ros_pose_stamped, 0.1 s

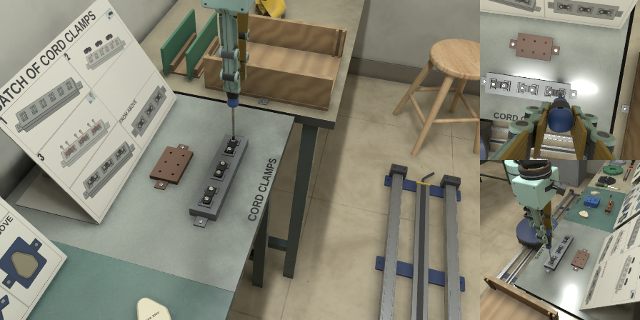R 621 -677 210, 0 0 -100, 1 -100 0, 32. Camera 394 28 726, 21 -67 -71, -96 -29 0
pose: {position: {x: 0.6210, y: -0.6773, z: 0.2102}, orientation: {x: 1.000, y: 0.005, z: 0.001, w: 0.001}}
gripper: {position: 0.0317}

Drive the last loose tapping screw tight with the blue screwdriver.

pose: {position: {x: 0.6215, y: -0.6750, z: 0.2052}, orientation: {x: 0.985, y: -0.173, z: 0.001, w: 0.002}}
gripper: {position: 0.0000}
